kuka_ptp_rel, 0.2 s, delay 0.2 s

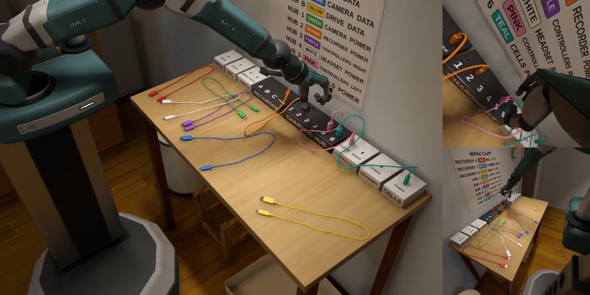R joints -66 66 66 5 -29, 364 678 116, 33 2 -94, 2 100 3, 14, tips 17 27 106, 18 68 108, 6 44 73. Torso joints 699. Base. Camera 1039 -73 897, -62 39 -68, 56 82 -5

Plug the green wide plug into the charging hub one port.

PTP_REL {A1 -0.92, A2 -3.17, A3 9.11, A4 -5.30, A5 3.83}
GRIP(13.4)
